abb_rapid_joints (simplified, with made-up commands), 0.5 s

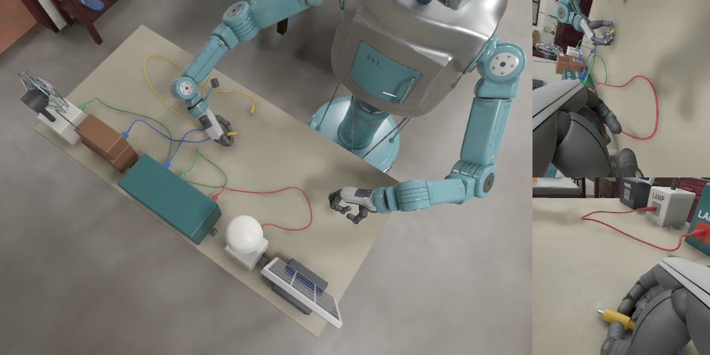R joints 55 47 -39 60 107 -80 -40, 523 -309 757, -40 39 -83, 70 71 0, 3, tips 18 33 106, 19 57 108, 7 44 74. L joints 56 27 -31 101 63 -80 -58, 585 125 866, 45 0 -89, 0 100 0, 12, tips 17 -28 106, 17 -66 107, 6 -43 74. Torso joints 204. Base. Camera 911 80 1841, -29 -18 -94, -57 82 1
T_ROB_R: MoveAbsJ [54.5,47.0,-39.0,60.5,106.9,-79.9,-40.0], v10, fine, tool0;
T_ROB_R: g_MoveTo 2.6;
T_ROB_R: Set_thumb [18.0,32.8,106.3];
T_ROB_R: Set_index [18.7,57.2,107.7];
T_ROB_R: Set_middle [6.7,43.6,73.7];
T_ROB_L: MoveAbsJ [55.9,27.3,-30.8,100.5,62.9,-79.6,-57.8], v10, fine, tool0;
T_ROB_L: g_MoveTo 12.1;
T_ROB_L: Set_thumb [17.3,-27.7,106.1];
T_ROB_L: Set_index [17.3,-66.4,107.4];
T_ROB_L: Set_middle [6.2,-43.2,73.8];
Set_torso [204.1];
Set_base [0.0,0.0,0.0];

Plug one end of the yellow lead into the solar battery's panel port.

T_ROB_R: MoveAbsJ [55.8,49.5,-37.8,65.8,107.3,-81.5,-34.9], v80, fine, tool0;
T_ROB_R: g_MoveTo 0.0;
T_ROB_R: Set_thumb [18.8,36.5,103.9];
T_ROB_R: Set_index [19.6,52.7,104.9];
T_ROB_R: Set_middle [6.7,43.7,68.5];
T_ROB_L: g_MoveTo 12.3;
T_ROB_L: Set_thumb [17.2,-27.6,106.1];
T_ROB_L: Set_index [17.5,-65.8,107.6];
T_ROB_L: Set_middle [6.2,-43.2,73.9];
Set_base [0.1,0.0,0.0];
